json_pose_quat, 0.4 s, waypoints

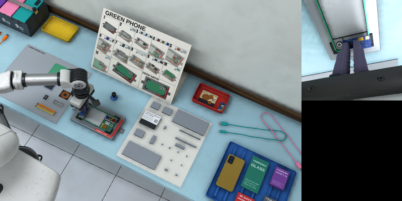R 629 13 56, -1 -1 -100, -100 -1 1, 8. Base. Camera -40 -593 1627, 46 21 -86, 47 -88 4
{"arm": {"position": [0.629, 0.013, 0.056], "rotation": [0.008, 0.709, -0.705, 0.000], "gripper": 0.008}, "base": [0.000, 0.000, 0.000]}

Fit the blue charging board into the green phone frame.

{"arm": {"position": [0.629, 0.020, 0.040], "rotation": [0.004, 0.712, -0.702, 0.001], "gripper": 0.005}}
